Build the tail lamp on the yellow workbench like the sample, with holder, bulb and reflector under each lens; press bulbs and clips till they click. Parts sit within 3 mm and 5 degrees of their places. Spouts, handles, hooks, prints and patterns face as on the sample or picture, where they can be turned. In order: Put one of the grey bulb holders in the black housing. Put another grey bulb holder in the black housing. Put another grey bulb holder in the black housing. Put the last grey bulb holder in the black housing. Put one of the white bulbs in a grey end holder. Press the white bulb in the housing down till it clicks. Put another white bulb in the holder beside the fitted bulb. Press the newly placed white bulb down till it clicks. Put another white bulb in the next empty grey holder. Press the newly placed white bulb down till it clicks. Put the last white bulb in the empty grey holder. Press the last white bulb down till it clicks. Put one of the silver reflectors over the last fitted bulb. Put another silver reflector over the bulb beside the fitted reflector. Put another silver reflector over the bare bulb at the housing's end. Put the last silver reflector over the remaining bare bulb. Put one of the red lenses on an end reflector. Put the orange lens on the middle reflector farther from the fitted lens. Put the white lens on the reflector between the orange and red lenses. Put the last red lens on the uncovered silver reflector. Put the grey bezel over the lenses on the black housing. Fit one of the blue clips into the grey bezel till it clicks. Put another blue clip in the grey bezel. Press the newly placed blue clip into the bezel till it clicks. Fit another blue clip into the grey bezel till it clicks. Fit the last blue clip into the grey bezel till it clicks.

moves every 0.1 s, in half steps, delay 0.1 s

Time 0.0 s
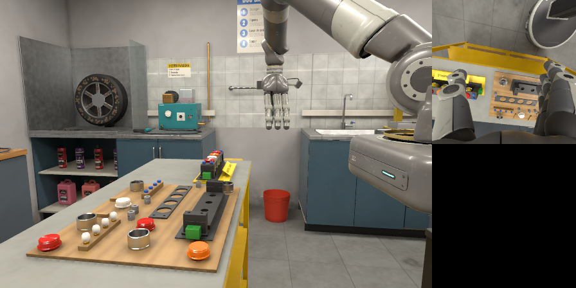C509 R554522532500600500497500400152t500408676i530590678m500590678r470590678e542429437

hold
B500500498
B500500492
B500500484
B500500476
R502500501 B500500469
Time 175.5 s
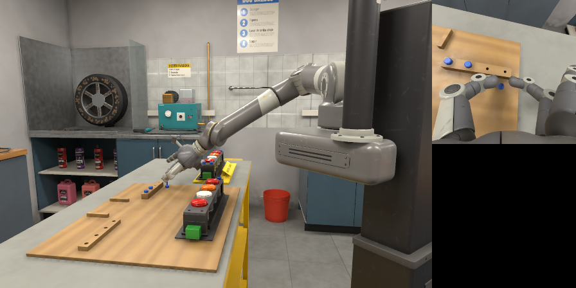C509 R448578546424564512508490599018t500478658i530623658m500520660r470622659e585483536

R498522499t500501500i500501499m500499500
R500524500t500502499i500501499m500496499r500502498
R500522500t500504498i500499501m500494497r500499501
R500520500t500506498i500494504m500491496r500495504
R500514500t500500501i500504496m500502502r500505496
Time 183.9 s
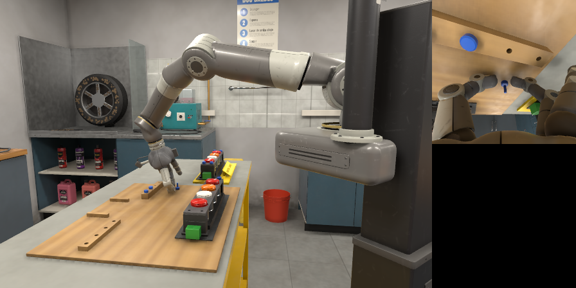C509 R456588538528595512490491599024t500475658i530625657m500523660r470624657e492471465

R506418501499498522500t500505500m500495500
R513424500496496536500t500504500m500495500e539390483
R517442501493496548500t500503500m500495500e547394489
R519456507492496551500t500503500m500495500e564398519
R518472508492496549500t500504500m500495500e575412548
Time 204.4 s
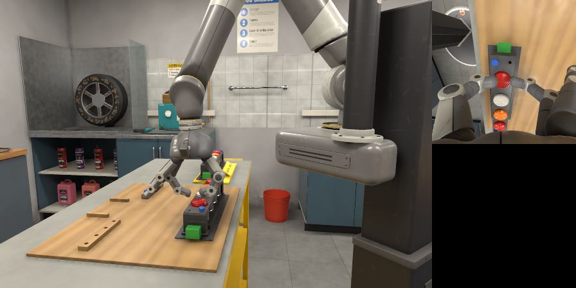C509 R486564443505600499401505516022t500476658i530624658m500521660r470624657e533410445

R437502607e468526549
R436502609
R436500609
R436500609
R437500607
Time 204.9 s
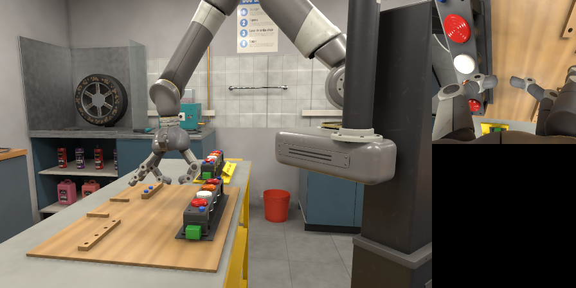C509 R466564476506600498402506516022t500476658i530625657m500521660r470625657e524418458

R437502607
R436504609
R436518609
R438536605
R443550599
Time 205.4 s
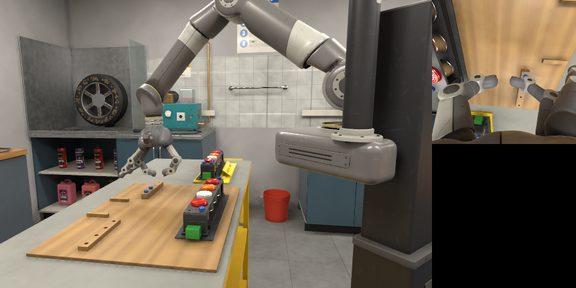C509 R450565504506600498402506516022t500476658i530625657m500521660r470625657e515433473

R448554588
R461544565
R474530541
R486516520
R497506507
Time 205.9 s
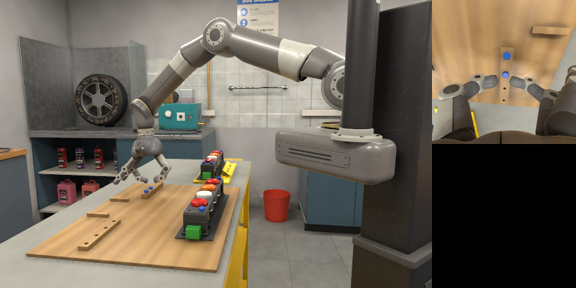C509 R438577525506600498402506516022t500476658i530625657m500521660r470625657e506455485

hold
hold
hold
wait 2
R498506499
R497514496
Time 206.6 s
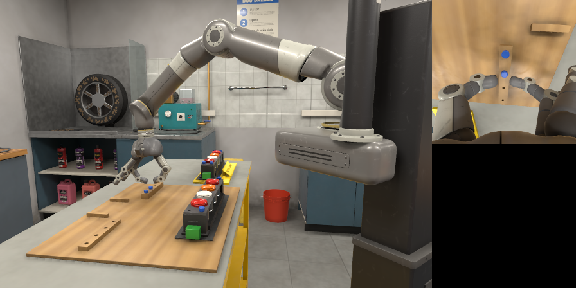C509 R437578526505600499401505516022t500476658i530625657m500521660r470625657e506456485

R499518497
R500516500t500504500m500496500
R499512502t500505500m500495500
R500508500m500495500
Rt500504500m500495500
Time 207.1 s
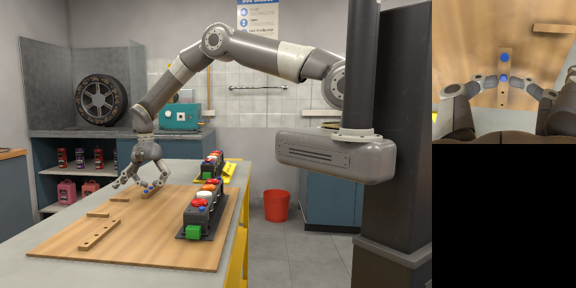C509 R437582525505600499401505516019t500478658i530625657m500520660r470625657e505459486

Rt500503500m500495500
R500500500t500503500m500495500
Rt500501500m500498500
Rt500502498i500498502m500495497r500498502
Rt500505496i500493506m500490494r500494505
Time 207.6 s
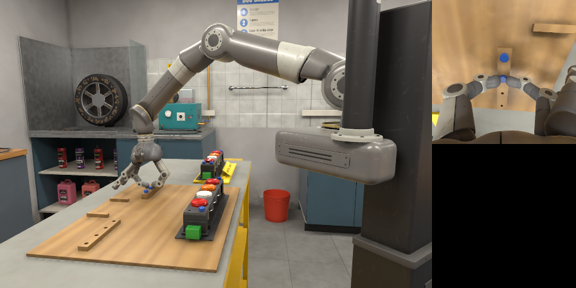C509 R437582525505600499401505516009t500482658i530625657m500514661r470625657e505459486

R502500501t500508495m500486492r500493506
R502486501i500492506m500487492r500492506
R502466501t500510495i500492506m500486492r500492506
R507438499502496501500i500492506r500492506
R522418495502490501500i500492505r500492505
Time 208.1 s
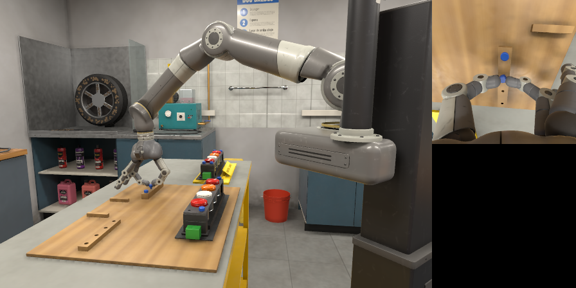C509 R437579525505600499401505516008t500481658i530615664m500513660r470615665e506456485

R555418486500476500500i500492505r500492505
R591436481499460497500i500492505r500492505
R613462475499452497500i500492505r500492505
R621484473498448499500i500492505r500492504
R623496469498446499500
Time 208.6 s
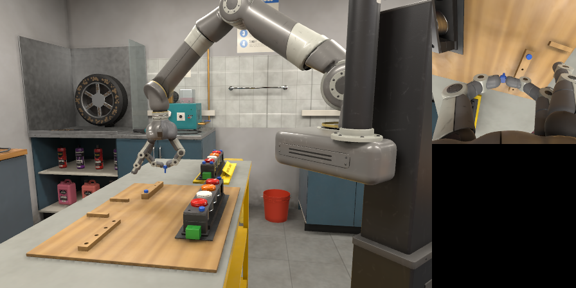C509 R452562522505600501400505493008t500482658i530605672m500513660r470605672e521432482

R622500471501446498500
R614502474501450498500i500499500r500496501
R601504477499456497500
R575512482499468497500
R547518489499480497500i500498500
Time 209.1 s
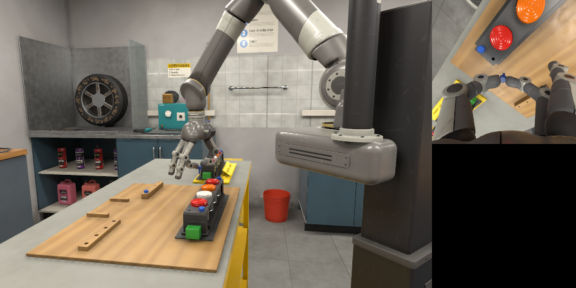C509 R484561514503600504416504446008t500482658i530598676m500513660r470596676e540416480

R522514495499490497500
R507506499i500497501m500486493
hold
R500500500500500500500
hold
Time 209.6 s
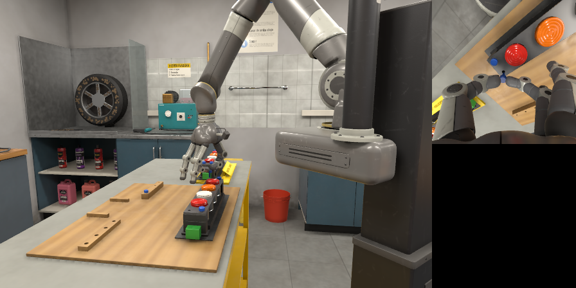C509 R494564512504600504424505435008t500482658i530595676m500513660r470594676e542415481

hold
hold
R503504499
R503508499
R502510501
R502510501
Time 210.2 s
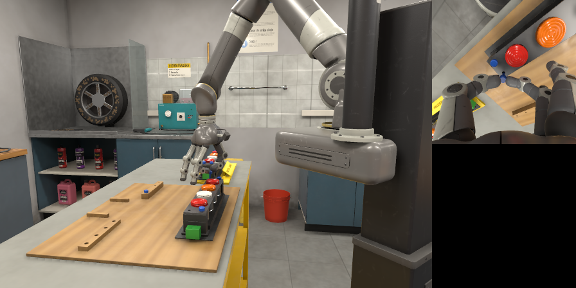C509 R494565512504600504424505435008t500482658i530594676m500513660r470594676e542416481

R500510500
R500512500
R500512500
R500512500
R500510500
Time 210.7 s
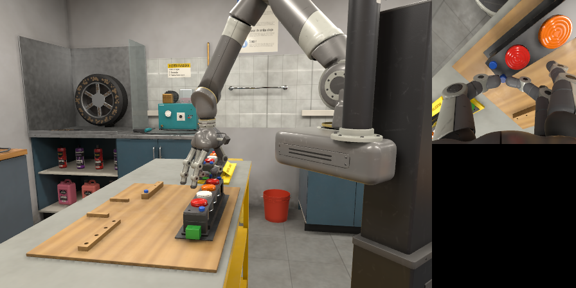C509 R494568512504600504424505435008t500482658i530594676m500513660r470594676e540417482

R500508500
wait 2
R502502501
hold
Rt500512492i500502499m500482489r500502500
Rt500520486i500505498m500471479r500505498
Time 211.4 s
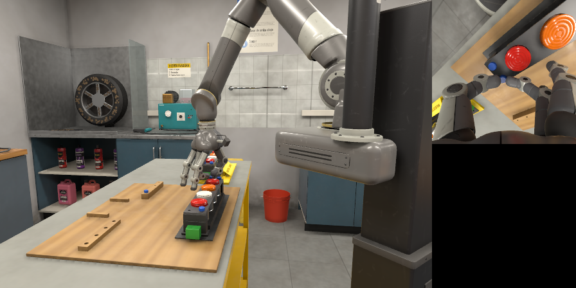C509 R494570512504600504424505435008t500482658i530594676m500513660r470594676e539418483

R500502500t500525481i500503499m500463469r500503499
R500504500t500526481i500501500m500462469r500499500
R500506500t500527480i500498501m500461468r500498501
R500510500i500497501r500498501
R500516500
R500522500
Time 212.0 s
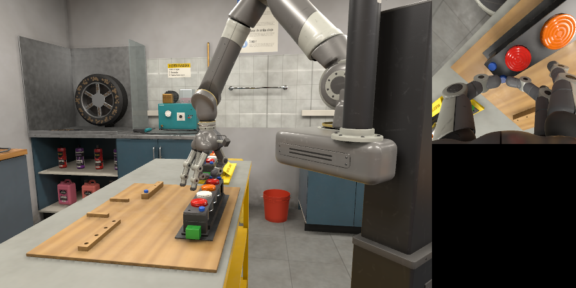C509 R494570512503600504424505435008t500482658i530595676m500513660r470596676e539418483

R500528500
R500532500t500526482r500499501
R500536500
hold
hold
R500520500
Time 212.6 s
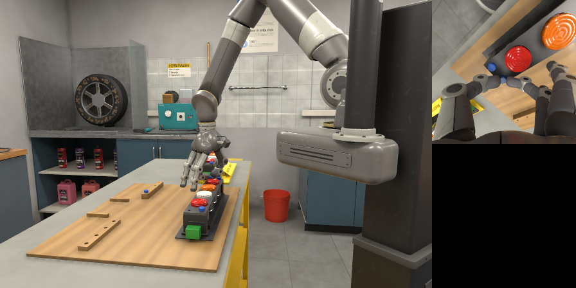C509 R494570512503600505424505435009t500482657i530595676m500514659r470595677e538419483

R500506500t500521488m500468479
R502502501t500507496m500488494
Rt500499499m500500499
Rt500497499m500502499
Rt500496499m500503500
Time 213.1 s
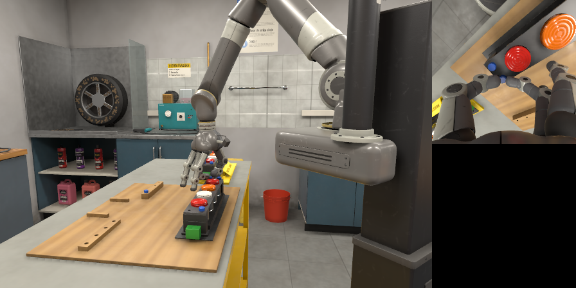C509 R494570512504600504424505435008t500482658i530595676m500513660r470595677e539418483

Rt500495500m500505501
R500500500i500514493m500508501r500515492
R500496500i500517491r500517491
R500484500t500499501i500517490m500504500r500517490
R497474501i500516489m500501500r500513491
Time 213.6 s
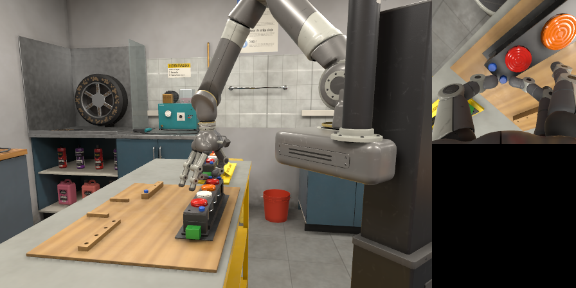C509 R494570512504600504424505435021t500477657i530605671m500521660r470606671e539418483

R487472500500506500500i500514490r500510492
R469476501500514500500i500510492r500509493
R433486502498530499500
R401496504498546499500i500502498
R383504505501554498500i500504497r500505496e424546489
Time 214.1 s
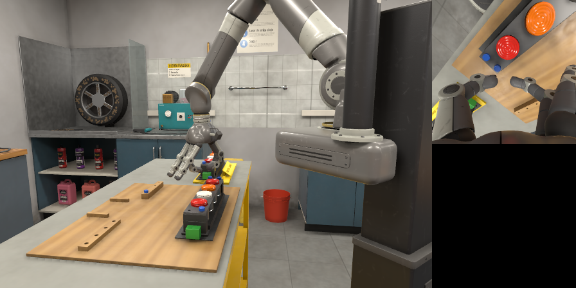C509 R489564512504600503419505442023t500476658i530622659m500522660r470619662e538418481

R377508504500556500500r500504496e420556487
R377520502500558500500i500502498
R380538506500556500500
R387550505501550503500
R402554503501546503500
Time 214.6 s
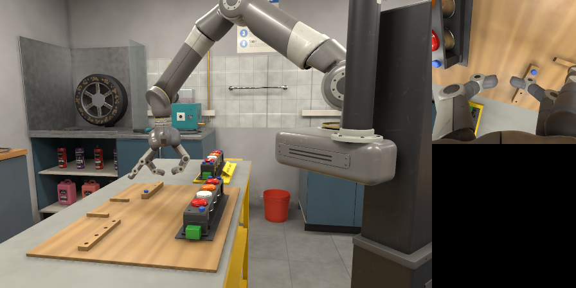C509 R456567513506600500401506491023t500476658i530625657m500522660r470624657e516436479

R428542502501534503500
R454530503501520503500
R479516503501510503500
R494506504
hold
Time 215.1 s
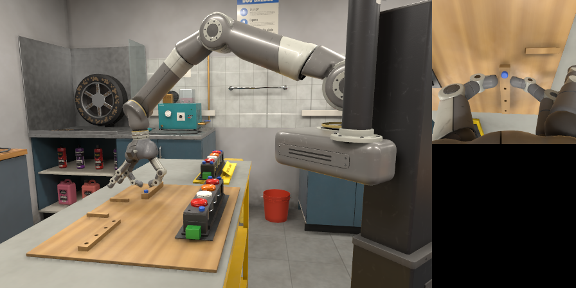C509 R435578514506600498403506524023t500476658i530625657m500522660r470625657e504453478

R502500501
hold
hold
hold
R500506500
R500512500502502501500
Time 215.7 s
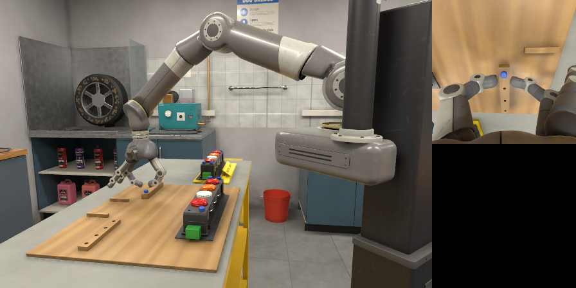C509 R435578514505600498403505524023t500476658i530625657m500522660r470625657e504453479

R501516498
R503516499500500500500t500504500m500496500
R502514501t500505500m500495500
R499508502m500495500
Rt500504500m500495500
